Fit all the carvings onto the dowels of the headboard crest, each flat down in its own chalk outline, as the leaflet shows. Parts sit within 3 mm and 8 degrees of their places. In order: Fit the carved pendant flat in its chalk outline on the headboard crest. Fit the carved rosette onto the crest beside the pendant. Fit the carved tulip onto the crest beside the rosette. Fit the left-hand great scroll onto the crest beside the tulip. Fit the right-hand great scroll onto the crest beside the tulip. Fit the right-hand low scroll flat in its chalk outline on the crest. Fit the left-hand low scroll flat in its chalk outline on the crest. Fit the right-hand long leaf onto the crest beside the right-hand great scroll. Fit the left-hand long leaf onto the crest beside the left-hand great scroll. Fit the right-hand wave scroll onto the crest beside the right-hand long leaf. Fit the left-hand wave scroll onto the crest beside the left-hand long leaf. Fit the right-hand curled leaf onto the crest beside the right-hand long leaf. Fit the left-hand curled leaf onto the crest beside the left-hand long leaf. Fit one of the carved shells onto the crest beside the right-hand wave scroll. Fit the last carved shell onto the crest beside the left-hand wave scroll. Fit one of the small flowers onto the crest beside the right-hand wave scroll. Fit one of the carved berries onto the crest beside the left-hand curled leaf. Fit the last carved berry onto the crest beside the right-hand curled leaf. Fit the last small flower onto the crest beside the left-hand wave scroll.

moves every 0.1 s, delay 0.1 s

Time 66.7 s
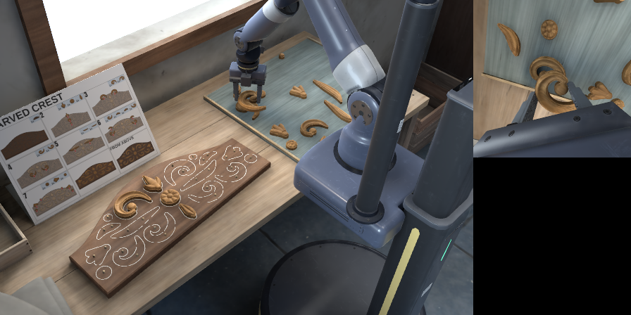C545 R505768579501600501597500476062e538638546

R463499450500525500500
R463499450500525500500
R464499451499525501500
R463499450499525501500
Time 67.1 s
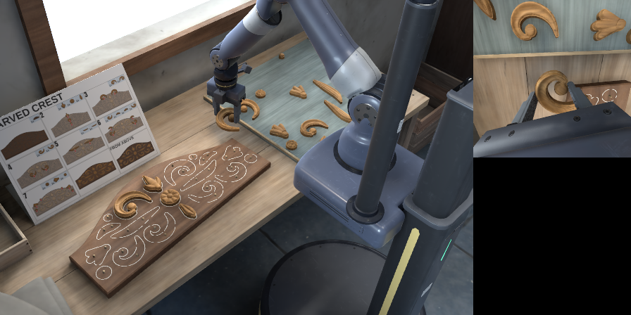C545 R489768557501600500581500442062e528638533

R463499450500525500500
R463500449500526500500
R463502449500526501500
R464504452500524501500
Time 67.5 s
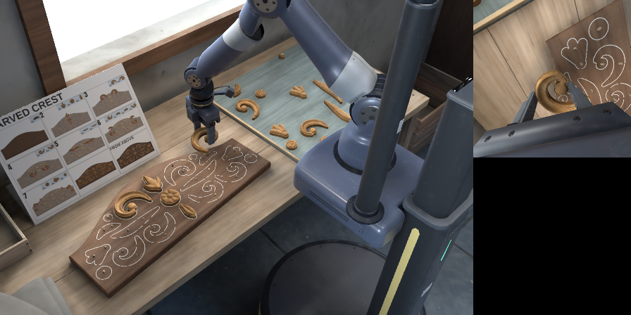C545 R473769535501600500554500416062e520640519

R467507456500522501500
R473509463500519501500
R483507476499513500500
R491505487499507500500
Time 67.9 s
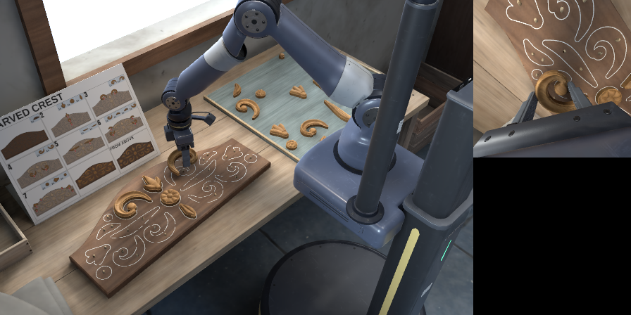C545 R461772518501600500529500404062e513646510

R497502496
hold
R501499500500500501500
hold
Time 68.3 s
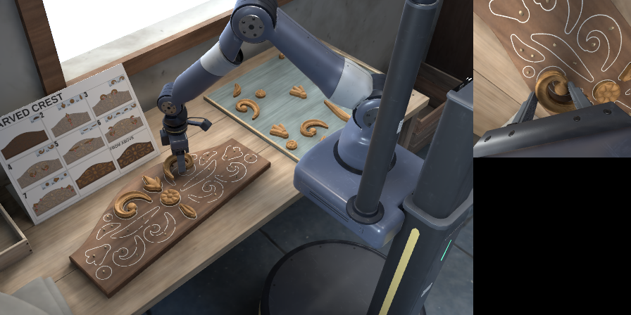C545 R460773517500600500527500404062e512647509

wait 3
R502499501
R502499502
R502499501
hold
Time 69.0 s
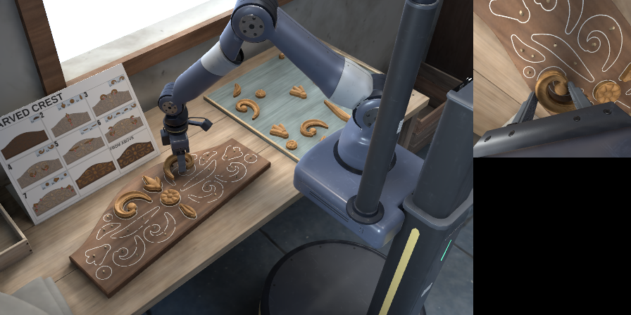C545 R460773518500600500527500404062e512647510

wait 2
R501500500
R501503500
R501505500
R501505500
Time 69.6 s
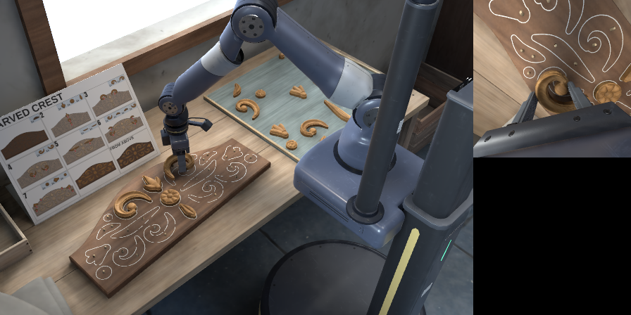C545 R461774518500600500527500404062e511648510

R501504500501500501500
R501504500
R501505500
R501505500
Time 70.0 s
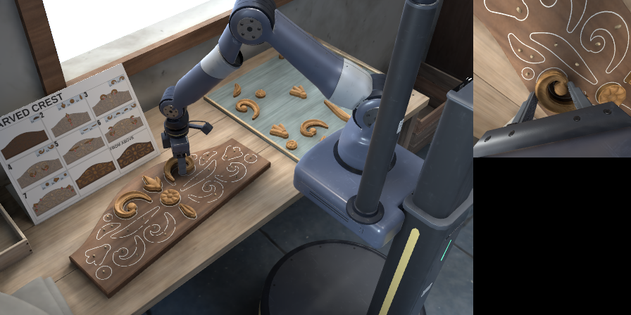C545 R460776518499600501527501404062e511649510

R501504500
R501504500
R501502500
hold
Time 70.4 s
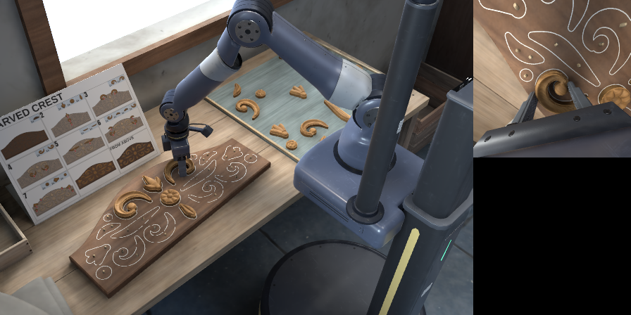C545 R461779518499600501527501404062e510651510

hold
R501501500500500500510
R501501500500500500505
hold
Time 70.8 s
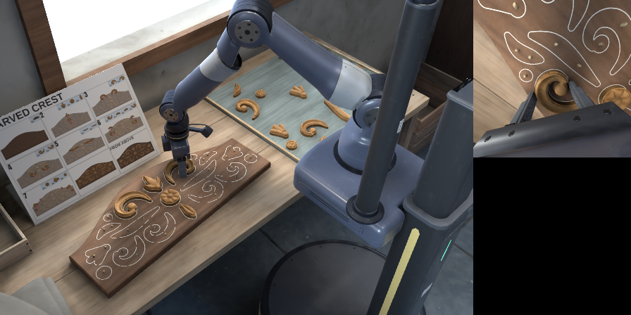C545 R460779517500600500527500404067e510651510

hold
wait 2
R501494500
R501487500
R502480501
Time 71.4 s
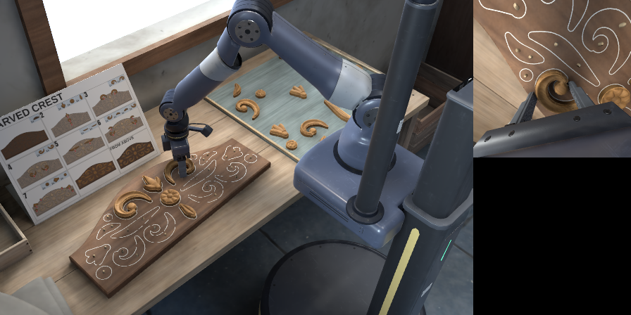C545 R460776518500600500527501404067e511649510

R503478503500498500507
R508480511500491500500
R514485521500482500500
R521492531500474500500
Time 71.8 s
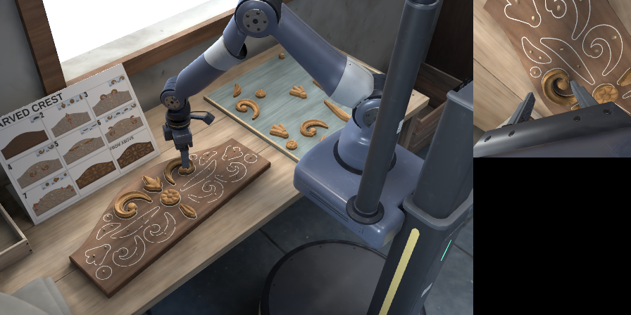C545 R463769522499600500540501408074e516643512

R525497537500468500500
R527499540500466500500
R527500541500465500500
R527499540500465500500
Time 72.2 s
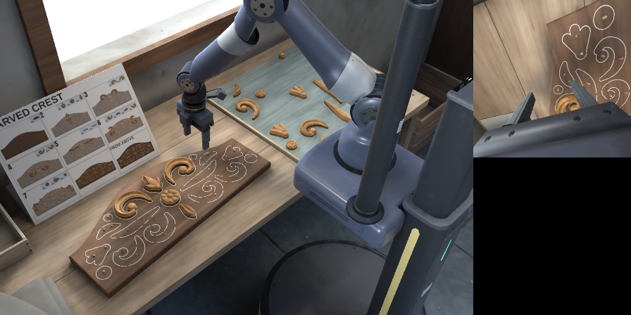C545 R474768540499600500579501438074e521640522

R527499540500465500500
R527499540500465500500
R527500540500465499500
R527500541500464499500
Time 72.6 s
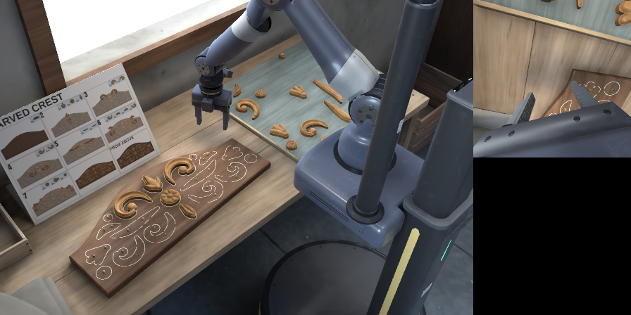C545 R485768557500600499599500487074e527639533

R527500541500465500500
R527499540500465500500
R527499540501465500500
R527502539501465500500
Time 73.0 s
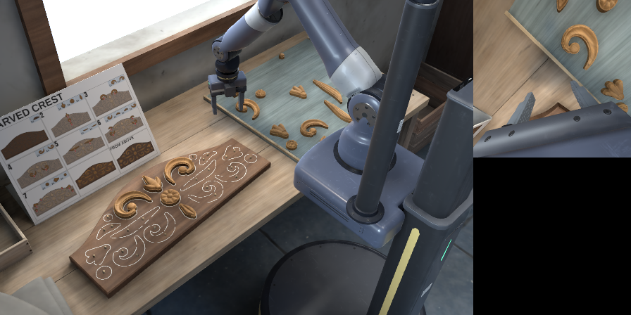C545 R496768575500600499592500539074e534640544

R527504539500465500500
R524507536500468500500
R520509531501473500500
R514509520501482500500
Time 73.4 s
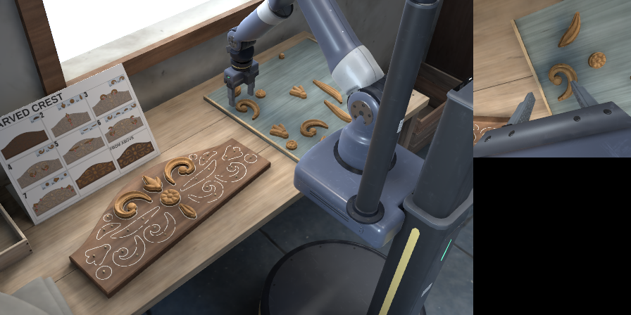C545 R506771591500600500565500576074e539644553

R507506510500491500500
hold
R501500500
hold
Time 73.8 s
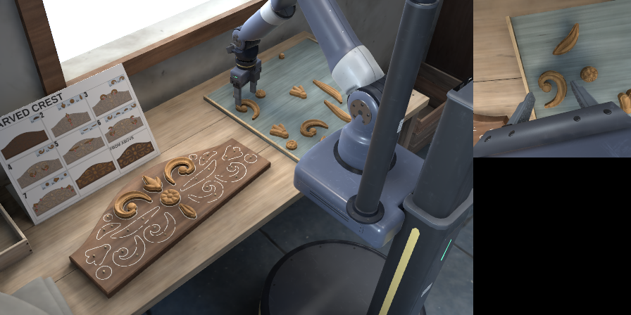C545 R508773594500600500558500581074e540646555

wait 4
R500499499
hold
hold
hold
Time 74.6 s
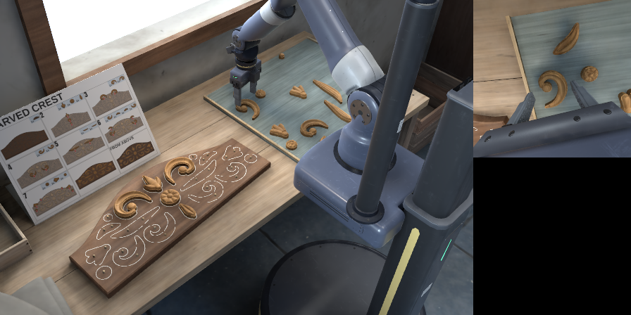C545 R508773594500600500558500581074e540646555

R501508500501501501500
R502518501501503501500
R502520501
R501516500
R501511499
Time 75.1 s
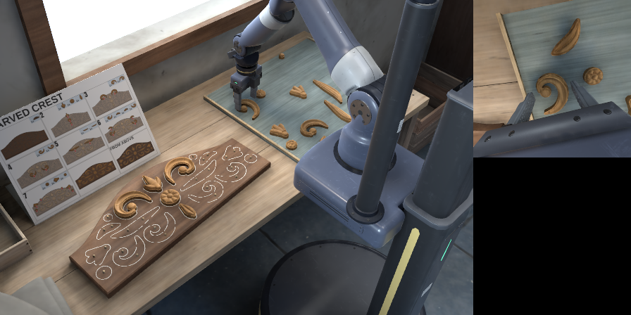C545 R508780594500600500561500580074e538651558

R501506499
R501502500
R501500500
hold
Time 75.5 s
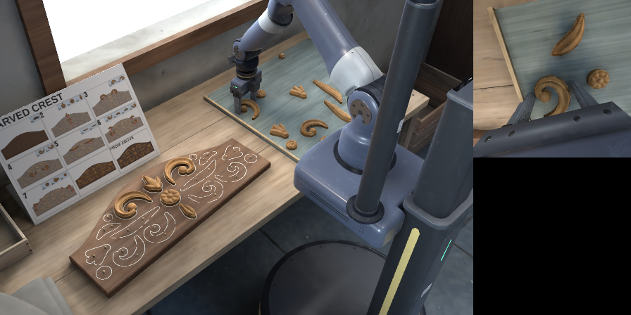C545 R508783594499600500561500580074e537652559

R501499499500501500460
R500499499500501500460
R500499499500500500460
R501499500500500500460
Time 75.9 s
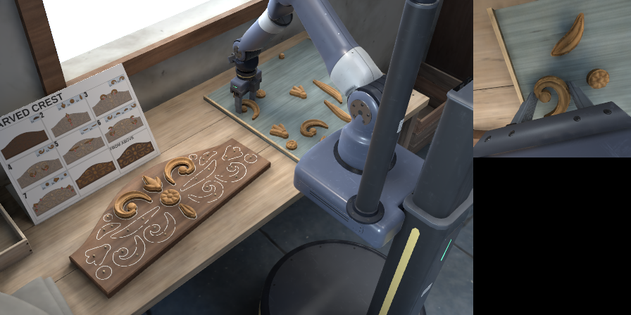C545 R508783594500600500561500579064e537652559

R501499500500500500490
R501499500500500500490
R501499499500500500490
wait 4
R500492500
R501484500
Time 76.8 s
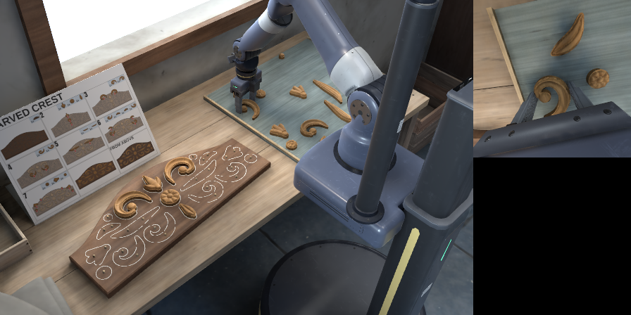C545 R508782594500600500561500579063e538651558

R501475498
R500470495500502500500
R497472484500507500500
R493480469500514500500
